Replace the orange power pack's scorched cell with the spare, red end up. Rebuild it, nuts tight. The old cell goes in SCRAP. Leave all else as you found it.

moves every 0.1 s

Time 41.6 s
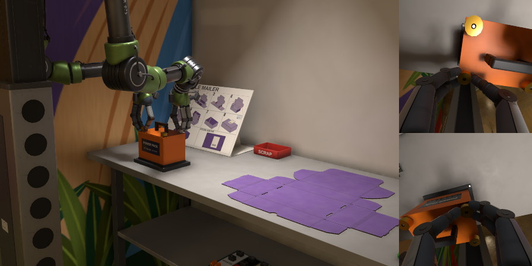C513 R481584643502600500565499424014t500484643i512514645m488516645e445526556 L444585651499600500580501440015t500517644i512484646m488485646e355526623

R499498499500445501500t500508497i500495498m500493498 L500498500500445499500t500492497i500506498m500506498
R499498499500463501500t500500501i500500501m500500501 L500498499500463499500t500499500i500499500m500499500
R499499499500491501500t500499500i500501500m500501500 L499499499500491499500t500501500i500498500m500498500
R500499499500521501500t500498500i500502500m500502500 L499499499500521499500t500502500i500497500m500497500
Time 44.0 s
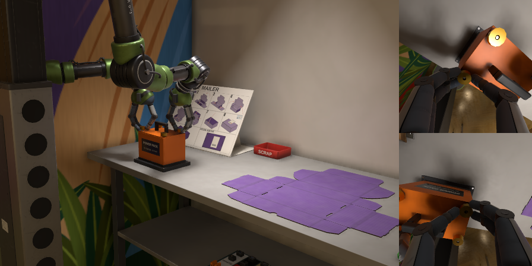C513 R481584643500600500588500452018t500481645i512516646m488516646e449524562 L444584651500600499596500471018t500518644i512483646m488483646e349525620

R500499500500544500500t500497500i500504500m500504500 L499499499501544499500t500503500i500496500m500496500
R500499500500557500500t500496500m500504500 L499499498500557499500t500503500m500496500
R500499500501563500500t500498500i500503500 L499499498500563499500
R500499500501564500500i500504500m500503500 L500499498499564500500m500498500
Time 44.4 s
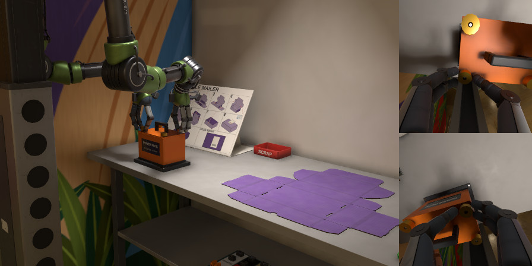C513 R481584643500600499546499411025t500477645i512519646m488521646e445526555 L444585651500600501564501423025t500521644i512479646m488479646e355526623

R500499500501565499500t500503501i500497500m500496500 L500499499499565500500t500498501i500503501m500503501
R500499500502565499500m500496500 L500499499499565500500
R499499501502554499500t500503500 L499499499499555500500t500497501i500504501m500504501
R499499501502536499500i500499500m500499500 L499499499499536500500t500499500i500501500m500502500
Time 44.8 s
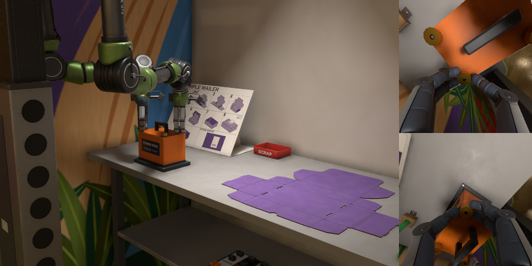C513 R481584643500600499482499402020t500480645i512516646m488518646e441526549 L444585651500600500503500400020t500519645i512482647m488482647e366526628

Rt500509497i500494498m500494498 L499499499499519500500t500492497i500506497m500507497
R499499500501508500500t500516494i500488496m500487496 L499499499t500487495i500511496m500511496
Rt500519492i500485494m500483494 Lt500488495i500511496
Rt500511495i500490496m500488496 Lt500490496
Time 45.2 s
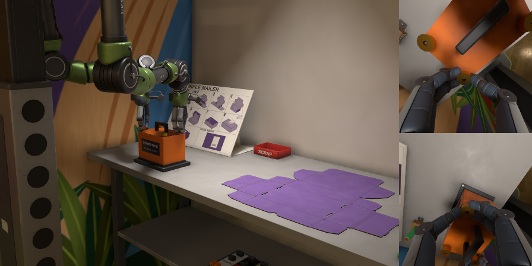C513 R481584643500600500472500404013t500485644i512514646m488517646e440526548 L444585651500600499492499400015t500516644i512483646m488484646e368526629

Rt500508497i500492497m500491497 Lt500492497i500508497m500508497
Rt500507497i500493497
Rm500492497
Rt500507498i500494498
R499499500500496500500 L499499499500496500500
R499499499500480500500 L500499499500480500500
R498499499500462500500t500509497i500492497m500491497 L500499499500461500500
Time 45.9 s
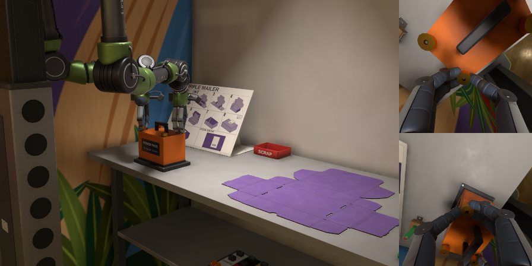C513 R481584643500600500477500403015t500484644i512515646m488517646e440526548 L444585651500600500498500400015t500516644i512483646m488484646e367526629

R498499499500447500500t500509496 L500499499500447500500
R498499500500439500500t500511496i500491497m500490497 L500498500500439500500
R498499500501436500500m500490497 L500498500500437500500t500491497
R498499499501435501500 L500498500500435500500t500489496i500510497m500509497
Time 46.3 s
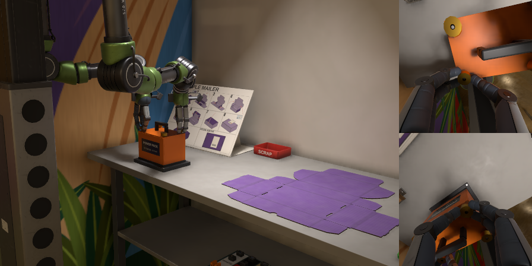C513 R481584643501600499535499406014t500484644i512514646m488516646e443526553 L444585651499600500555500416015t500516644i512484646m488485646e359526624

R498499499501435501500 L500499500500435499500t500487494i500511496m500511496
R498499499500438501500t500508497i500494498m500493498 L499499500500438499500t500489496i500509497m500509497
R499498499500453501500t500503499i500498499m500498499 L499498499500454499500t500496499i500502499m500503499
R499499499500475501500t500499500i500501500m500501500 L499498499500476499500t500501500i500499500m500499500
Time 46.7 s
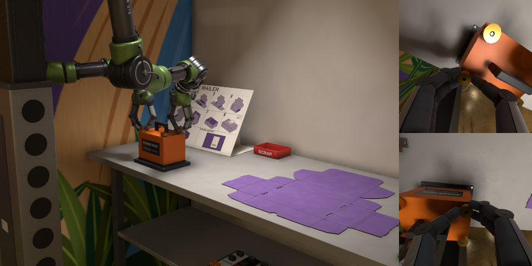C513 R481584643501600500585499447015t500483644i512514646m488516646e449525561 L444585651499600499594500467015t500516644i512484646m488485646e350525620

R499499499500507500500t500498500i500502500m500502500 L499499499501507499500t500502500i500497500m500497500
R500499500500534500500t500497500i500503500m500503500 L499499498501534499500t500503500i500497500m500496500
R500499500500552500500t500496500i500504500m500504500 L499499498501552500500t500504500i500496500m500496500
R500499500501560500500t500495500i500507500m500505500 L500499498500561500500i500497500
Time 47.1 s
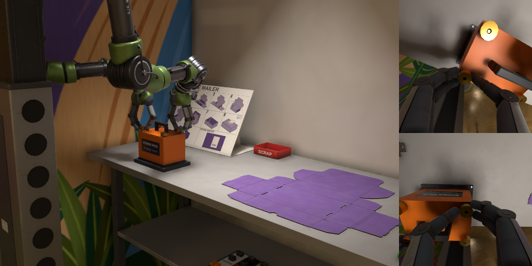C513 R481584643501600499573499432022t500480645i512517646m488520646e447525559 L444584651499600500586501449022t500520645i512480646m488481646e352525621

R500499500501563500500t500496501 L500499499499564499500t500503500m500497500
R500499500501564499500t500503501i500497501m500495500 L500499499499565499500t500498501i500503501m500504501
R499499500502565499500t500503501i500496501m500495500 L499499499499565499500
R499499501502562499500t500505500m500495500 L499499499499562500500i500504500m500504500
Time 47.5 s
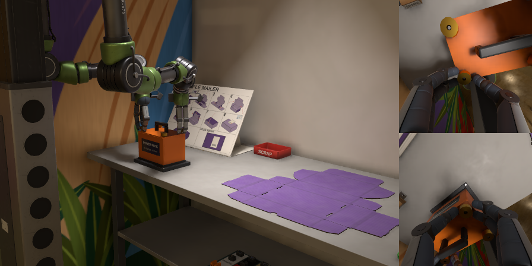C513 R481584643500600498513498401023t500479646i512519647m488519647e442526551 L444585651500600501533500406022t500520645i512480647m488482647e362526626

R499498501503546499500t500503499i500498499 L499499499499546500500m500502499
R499498501502524500500t500509497i500493498m500493498 L500499499499524501500t500492497i500506498m500507497
R499499500501493500500t500515494i500488496m500489496 L500499499500493501500t500486494i500511496m500512495
R498499500500466500500t500516493i500486495m500486495 L501499499500466501500t500484493i500514495m500515495
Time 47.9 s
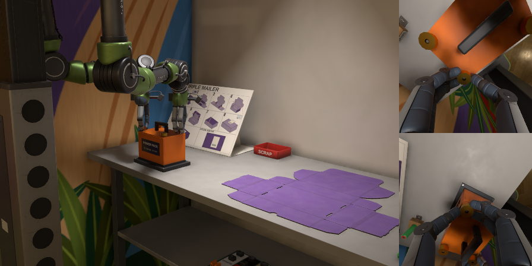C513 R481584643500600500478500403016t500483645i512516646m488517646e440526548 L444585651500600500498500400016t500517644i512483646m488484646e367526629

R498499500500448500500 L501499499500447500500
R498499500500439500500t500514494i500488495 L501498499500439500500t500490496i500508497m500511496
R498498499501436501500t500514495i500489496m500489496 L500498499500436499500t500491497i500507498
R498498499501435501500t500513495 L500498499500436499500i500506498
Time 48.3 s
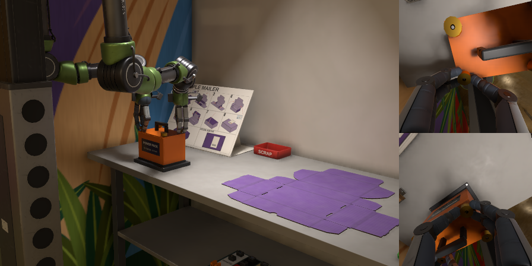C513 R481584643501600499535498406015t500483644i512516646m488516646e443526553 L444585651499600500555501416014t500516644i512485646m488484646e359526624

R499498499501435501500m500490496 L500499500500435499500t500491497m500510497
R499498499501438501500t500510496i500492497m500493497 L500499500500438499500t500493497i500505498m500508497
R499498499501454501500t500503499i500497499m500497499 L500498499500454499500t500497499i500502499m500502499
R499498500500475501500t500499500i500501500m500501500 L500498499500476499500t500501500i500499500m500499500
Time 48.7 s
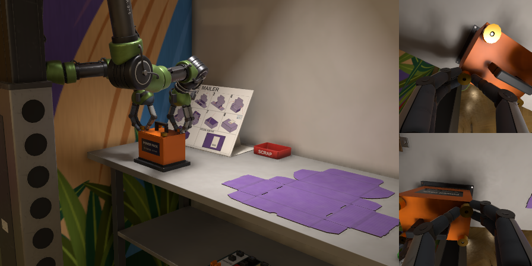C513 R481584643501600500585499447016t500483644i512516646m488516646e448525561 L444585651499600499595501467015t500517644i512485646m488484646e350525620

R499499500500507500500t500498500i500502500m500502500 L500499499500508499500t500502500i500498500m500498500
R500499500500534500500t500497500i500503500m500503500 L499499498500534499500t500503500i500497500m500497500
R500499500500552500500t500496500i500504500m500504500 L499499498500552499500t500504500i500496500m500496500
R500499500501560500500t500496500i500505500m500505500 L499499498500561499500t500505501i500495500m500494500
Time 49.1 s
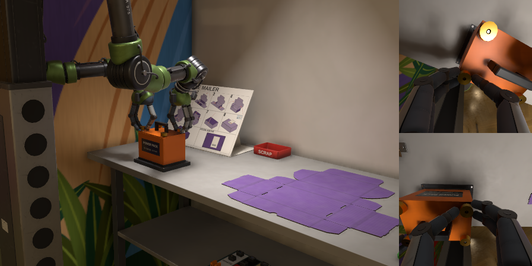C513 R481584643501600499573499431023t500479645i512519646m488520646e447525558 L444584651499600500586500449022t500520644i512481646m488481647e352525621

R500499500501563500500t500497501 L500499499500564499500m500496500
R500499500501564499500t500503501i500495500m500496500 L500499499500565500500t500498501i500504501m500505500
R500499500501565499500i500495500m500495500 L499499499499565500500i500504501m500505500
R500499500502562499500t500505500i500495500 L499499499499562500500t500496500i500504500m500505500
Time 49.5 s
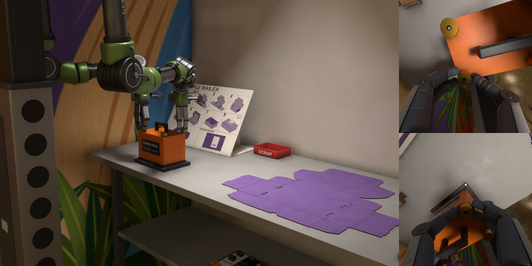C513 R481584643501600498512498401023t500479646i512519647m488519647e442526551 L444585651500600501533501406023t500521645i512481647m488481647e362526626

R499498501503546499500 L499499499499546500500i500502499
R499498501503524500500t500509497i500494498m500494498 L499499499499524500500t500491497i500507498m500507498
R498499500501493500500t500515494i500488496m500488496 L499499498499492501500t500484494i500513496m500512496
R498499499500466500500i500489496m500489496 L500499499500466501500t500483493i500514495m500514495
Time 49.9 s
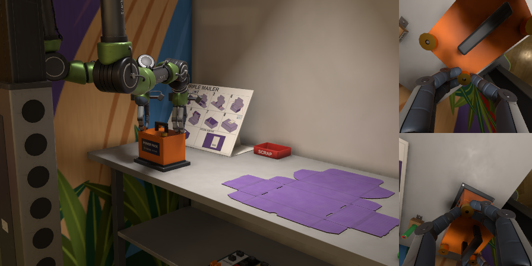C513 R481584643500600500478500403015t500484645i512516646m488516646e440526548 L444585651500600500499500400015t500516644i512485646m488484646e367526629

R498499499500448500500t500511496m500491497 L500499499500448500500t500486494i500512496
R498499500500439500500t500508497i500494498m500495498 L500499499500439500500t500488495i500511496m500512495
R498499500501436500500 L500498500500436500500t500489496i500509497m500510496
R498499499501434501500m500494498 L500498500500435500500t500491497i500508498m500509497
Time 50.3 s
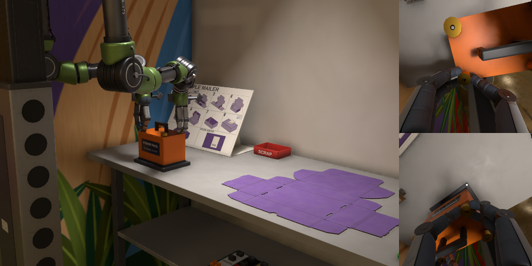C513 R481584643501600499535499406014t500484645i512515646m488516646e443526552 L444585651499600500555501416014t500516644i512485646m488485646e359526624

R498499499501434501500t500510496i500493497 L500499500500435499500i500507498m500508497
R499498499500438501500t500506498i500496499m500496499 L500499499500438499500t500493498i500505498m500506498
R499498499500454501500t500502500i500499500m500499500 L500499499500454498500t500498499i500502499m500502499
R499499499500475501500t500499500i500501500m500501500 L499499499500476498500t500501500i500499500m500499500
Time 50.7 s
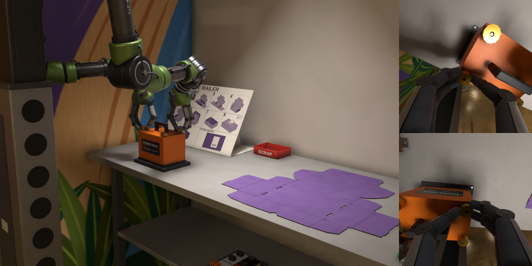C513 R481584643501600500585499447015t500483645i512516646m488516646e448525561 L445584651499600499594501467015t500516645i512485646m488484646e350525621

R499499500500507501500t500498500i500502500m500502500 L499499498500507499500t500502500i500498500m500498500
R500499500500534500500t500497500i500503500m500503500 L499499498501534500500t500503500i500497500m500497500
R500499500500552500500t500496500i500504500m500504500 L499499498501552500500t500504500i500496500m500496500
R500499500501560500500t500495500i500506500m500506500 L499499498500561499500t500505500i500494500m500495500
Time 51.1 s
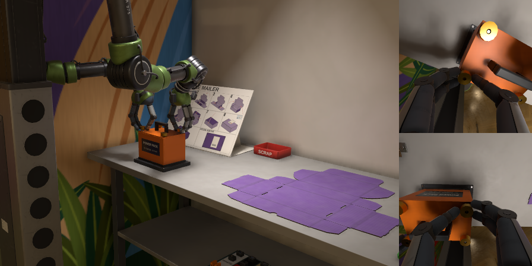C513 R481584643501600499573499431022t500480645i512519646m488519646e447525558 L444584651499600500586501449022t500520645i512481646m488481646e352525621

R500499500501563500500t500496500m500504500 L500499499499564499500m500496500
R500499500501564500500t500504500i500496500m500496500 L500499499499565499500t500497500i500504500m500504500
R500499500501565500500t500504500i500496500m500496500 L500499499499565500500t500497500i500504500m500505500
R500499500502562499500i500495500m500496500 L499499499499561500500t500496501i500505500
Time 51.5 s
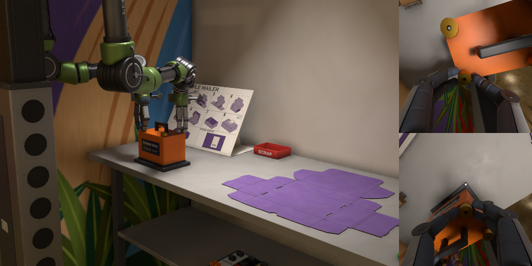C513 R481584643500600498512498401022t500480645i512519646m488520646e442526551 L444584651500600501533501406022t500520645i512481646m488481647e362526626

R499498501502546499500t500499500i500499500m500501500 L499498498499546500500t500501500i500501500m500501500
R499498501502524499500t500505498i500497499m500497499 L499498499499524500500t500496499i500504499m500504499
R498499500501493500500t500513495i500491497m500491497 L499499499500493501500t500489496i500508497m500509497
R498500499500466500500t500519492i500485495m500485495 L500499499500466501500t500482493i500514495m500514495
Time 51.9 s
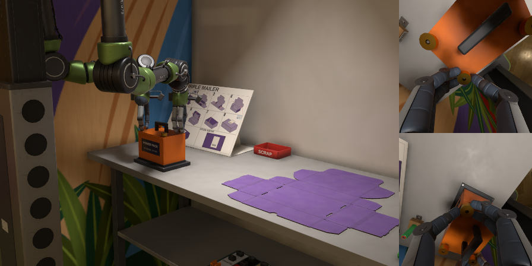C513 R481584643500600500478500403017t500484644i512517646m488518646e440526548 L444584651500600500499500400017t500517644i512483646m488483646e367526629

R498499499500448500500t500518492i500485494m500485494 L500499499500448500500t500484492i500514494m500515494
R498499499501439500500m500486495 L500499499500439500500t500483493i500514495m500516494
R498499500501436500500i500487495 L500499500500436500500i500514495
R498499499501434501500 L500499499500435499500t500483493m500517494
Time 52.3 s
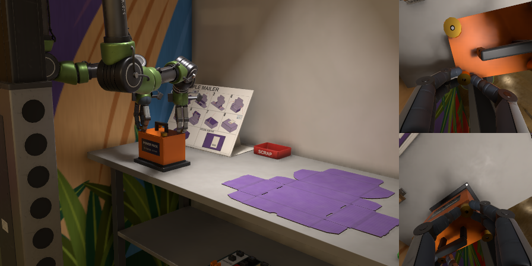C513 R481584643501600499526499404014t500484644i512514645m488515645e443526552 L444584651499600500547501412015t500516644i512485645m488483646e359526625

R499498499501434501500 L499499499500435499500
R499498499500437501500 L499499499500438499500
R499498499500454501500 L500499499500454499500
R499498500500473501500 L500499499500473498500t500484494i500512496m500515494
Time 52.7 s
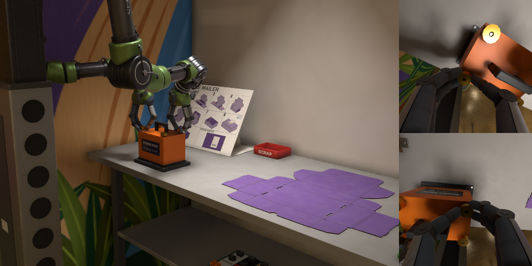C513 R481584643502600500585499447014t500484643i512515646m488516645e448525561 L445584651499600499594501466014t500516644i512485646m488484646e350525621

hold
Lt500486494i500511496m500514494
Lt500487495m500513495
Lt500488495i500510496
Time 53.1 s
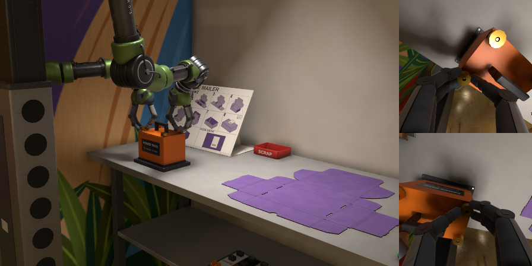C513 R481584643501600500590499456014t500485643i512515646m488516646e449524562 L445584651500600500597500476015t500516644i512485646m488484646e349525620

Rt500513495i500490496m500490496 Lt500491497i500507498m500510497
R499499499500499500500t500504499i500496499m500496499 Lt500497499i500502499m500503499
R500499499500502500500t500499500i500501500m500501500 L499499499500502500500t500501500i500499500m500499500
R500499499500518500500t500498500i500502500m500502500 L499499499500518500500t500502500i500498500m500498500
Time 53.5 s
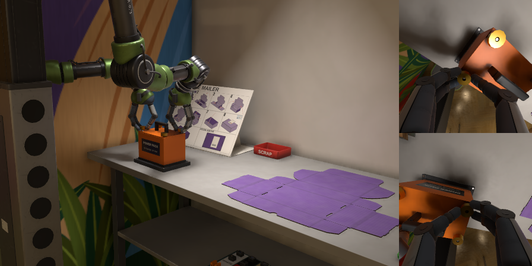C513 R481584643501600500590499456016t500484644i512516646m488517646e449524563 L445584651500600500597500476017t500517644i512484646m488482647e349525620

R500500499500538500500t500497500i500503500m500503500 L499500498500537500500t500503500i500497500m500497500
R500500499501553500500t500497500i500504500m500503500 L499500498500553500500t500504500i500496500m500496500
R500499500501561500500i500503500 L499499498500561500500t500505500i500495500m500496500
R500499500501563500500t500498500i500503500m500502500 L499499499500564500500t500504501m500497500
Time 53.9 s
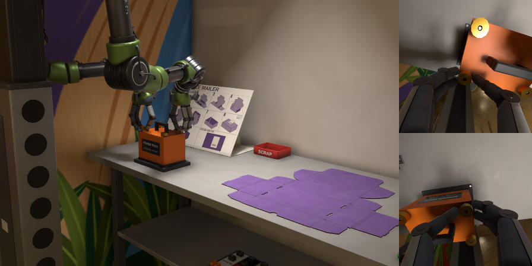C513 R481584643501600499560499420023t500480644i512520646m488520646e445526556 L444584651499600500576501435026t500522645i512480646m488478647e354526622

R500499500501564500500t500501502i500497501m500497501 L500498499499565499500t500497501i500504500m500505500
R499499500502564500500 L499499499499565500500t500497501i500504500
R499499500502561499500t500502501i500496500m500496500 L499499499499562500500t500495500i500504500
R499498501502546499500t500502499 L499499499499546500500m500502499
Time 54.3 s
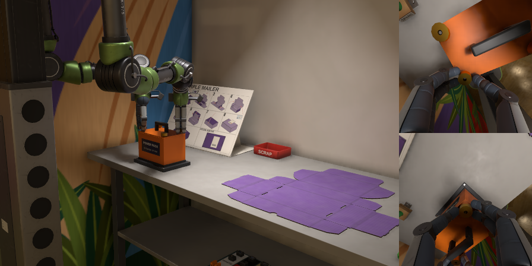C513 R481584643500600499496499400021t500480646i512517647m488518647e441526549 L444584651500600501517501401021t500520646i512482646m488482647e365526627

R499498501502524499500t500509497i500494498m500494498 L499499499499524500500t500491497i500507498m500507498
R499499500501493500500t500514494i500490496m500490496 L500499499499492500500t500497499i500502499m500503499
R498499499500466500500t500515494i500487495m500488495 L500499499500466500500t500493497i500505498m500507498
R498499499500448500500m500489496 L500499499500448500500t500490496i500506498m500509497
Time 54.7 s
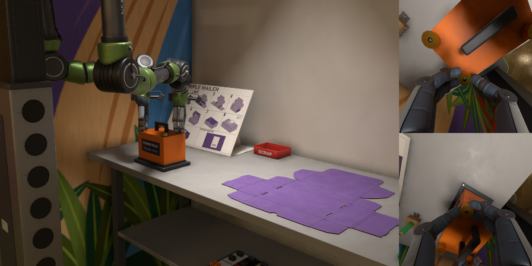C513 R481584643501600499488499401016t500483644i512516646m488516646e440526548 L444584651500600500509500400016t500517645i512485645m488484646e366526628

R498499499500439500500m500489496 L500499499500439500500
R498498499501436501500t500514494 L500498500500436500500i500506498m500509497
R498498499501435501500m500490497 L500498500500435500500t500489496i500507498m500510497
R498498500501435501500 L500498500500435499500t500488495m500510496
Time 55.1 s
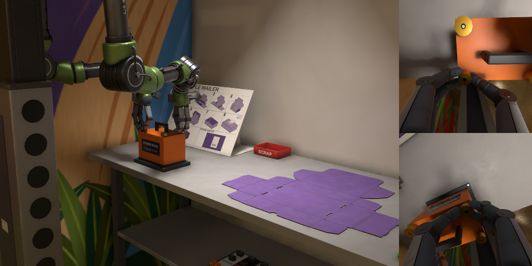C513 R481584643501600499543499410015t500483644i512516646m488515645e444526554 L444584651499600500562501422014t500517644i512486645m488485646e356526623

R498498500500438501500t500511496i500491497m500493498 L500498500500439499500t500490496i500506498m500508497
R498498500500453501500t500503499i500497499m500498499 L500498499500455498500t500497499i500502499m500503499
R499498500500475501500t500499500i500501500m500500499 L500498499500476498500t500501500i500499500m500499500
R499499500500507501500t500498500i500502500m500502500 L499499499500507499500t500502500i500498500m500498500
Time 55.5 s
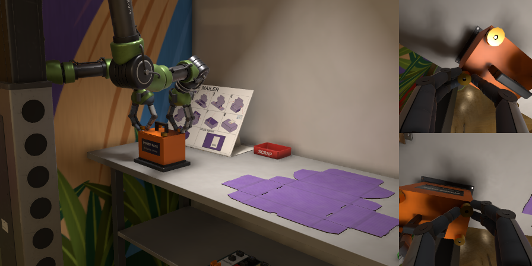C513 R481584643501600500588499453017t500483644i512518647m488516646e449525562 L445584651500600499596500473016t500517644i512485646m488484646e349525620

R500499500500534500500t500496500i500502500m500503500 L499499499500534500500t500504500i500497500m500497500
R500499500500552500500t500495500i500503500m500503500 L499499498500552500500t500504500i500496500m500496500
R500499500501560500500t500497500m500503499 L500499498500561499500t500505500i500495500m500494500
R500499500501563500500i500503499 L500499498500564499500t500503501i500495501
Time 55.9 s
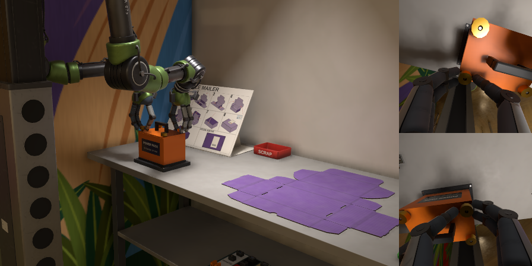C513 R481584643501600499560499420025t500478645i512521647m488520646e445526556 L444584651499600500576501435025t500522645i512481646m488480646e355526622

R500499500502564500500t500502501i500495500m500497501 L500499499499565499500t500497501i500503501m500505500
R500499500502565499500t500503501i500495500m500498501 L499499499499565500500t500497501i500503501m500505500
R500499500502562499500t500503501m500497501 L499499499499561500500t500495500i500505500
R499498501502546499500i500499500m500499500 L499499499499546500500t500498499i500502499
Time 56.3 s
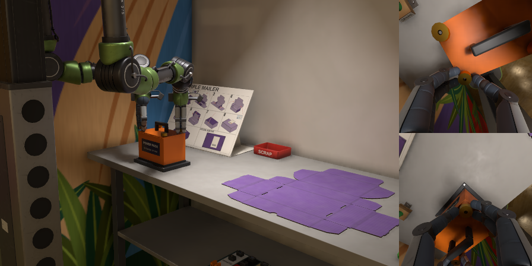C513 R481584643500600498495499400020t500480646i512517646m488518646e441526549 L444584651500600500517500401021t500520646i512482647m488482647e365526627

R499498501502524500500t500505498i500496499m500496499 L499499499499524500500t500491497i500507498m500506498
R498499500501493500500t500513495i500490497m500490497 L499499499499493501500t500484494i500512496m500512496
R498499499500466500500t500519491i500484494m500484494 L500499499500466501500t500480491i500516494m500516494
R498499499500448500500t500516493i500486495m500487495 L500499500500448500500
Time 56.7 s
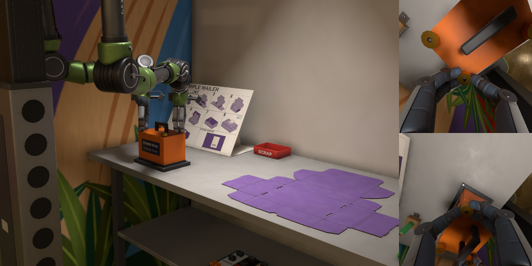C513 R481584643500600499487500401014t500484644i512514646m488515646e440526548 L444584651500600500509500400014t500516644i512485646m488485646e366526628

R498499500500439500500t500511496i500491497m500492497 L500499500500439500500t500484493i500513495m500513495
R498499500501436500500 L500498500500436499500t500488496i500509497m500510497
R498499500501434501500t500512495i500491496m500492497 L500498500500435499500t500487495i500510496m500511496
R498499500501434501500t500513495i500490496m500491497 L500498500500435499500t500485494i500511496m500512496
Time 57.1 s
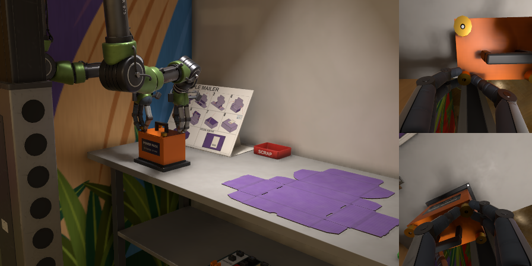C513 R481584643502600499543498410014t500484644i512514646m488515646e444526554 L444584651499600500562501421014t500516644i512485646m488485646e357526623

R498498499500438501500t500508497i500494497m500495498 L500498500500438499500i500512496
R498496499500454501500t500508497i500493497m500494498 L500497499500454499500i500511496
R499495499500472501500m500494498 L499495499500472499500t500486495
R499495500t500509497i500491497m500493498 L499495499t500487495i500510496m500511496
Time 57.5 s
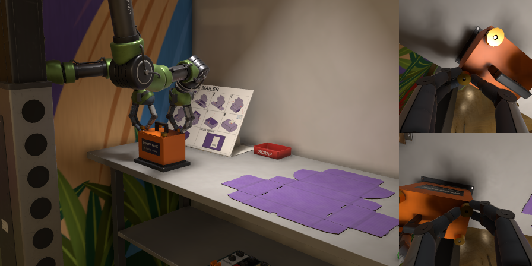C513 R481584643501600500589499454014t500484644i512515646m488515646e449525562 L445584651499600499596501473014t500516644i512485646m488485646e349525620

Rt500511496i500490497m500491497 Lt500488495
Rt500513495i500489496m500489496 Lt500489496i500509497m500510496
Lt500490496i500508497m500509496
R499497499t500512495m500490496
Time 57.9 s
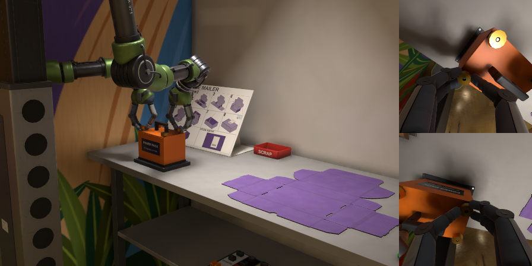C513 R481583643501600500590499457014t500484644i512515646m488515646e450524563 L444584651499600499597500477015t500516645i512485646m488485646e348525620

Rt500511496i500490496m500491497 Lt500491497m500508497
Rt500510496i500491496m500492497 Li500507497
hold
Rt500509497i500492497
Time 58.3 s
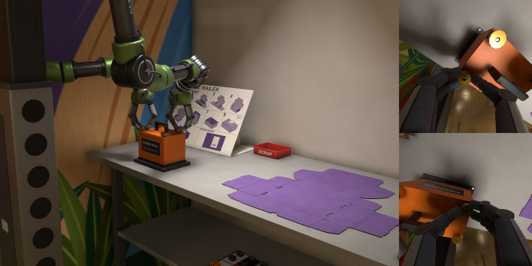C513 R481583643501600500590499457014t500484644i512515646m488515646e450524563 L445584651500600499597500477015t500517645i512485646m488484646e348525620

hold
hold
R499498499m500493497 L500498499t500492497m500508497
R499500499t500506498i500494498m500495498 L500500499t500494498i500505498m500506498
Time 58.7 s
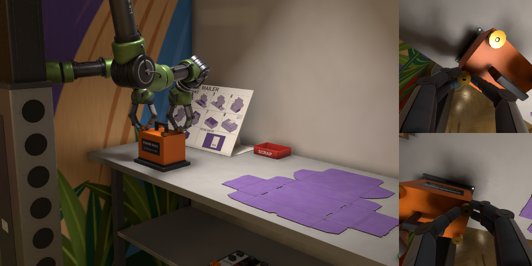C513 R481583643501600500590499457014t500484645i512515646m488515646e450524563 L445584651500600499597500477015t500517645i512485646m488484646e348525620

Rt500502499i500498499m500498499 Lt500498499i500502499m500502499
R499500499500503500500t500499500i500501500m500501500 L499500499500503499500t500501500i500499500m500499500
R499500499500520500500t500498500i500502500m500502500 L499500499500519500500t500502500i500498500m500498500
R500500499500538500500t500497500i500503500m500503500 L498500499500538500500t500504500i500497500m500497500
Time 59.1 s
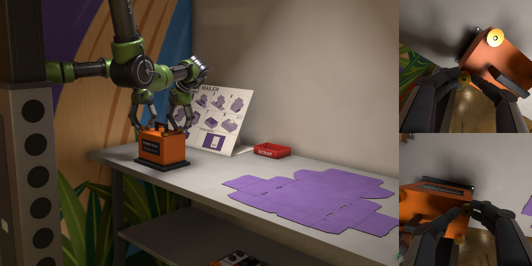C513 R481584643501600500586499449018t500482645i512517647m488518647e449524562 L445584651500600500595500468019t500518645i512482646m488482647e349525620

R500500499500553500500t500496500i500504500m500504500 L499500498500553500500t500504500i500496500m500496500
R500500500501561500500t500494500i500507500m500505500 L499500498500561499500t500505500i500495500m500495500
R500499500501564500500i500505500 L499499498500564499500i500496500
R500499500502564499500t500504501i500496500m500495500 L499499499499565499500t500496500i500505500m500505500
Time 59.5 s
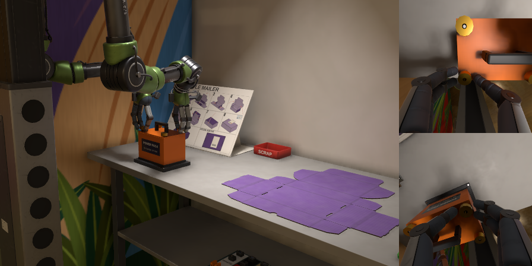C513 R481584643500600499546499411029t500477645i512523647m488522647e444526554 L444584651500600501564501423028t500523645i512478646m488478647e357526623

R499499500502564499500t500504501i500495500m500495500 L499499499499565500500t500496500i500505500m500505500
R499499500502561499500t500504500i500495500m500495500 L499499499499562500500i500505500m500506500
R499498501502546500500t500502499 L499499498499546500500i500501500m500502500
R500498501502524500500t500509497i500495498m500495498 L499499499499524501500t500492498i500506498m500507498
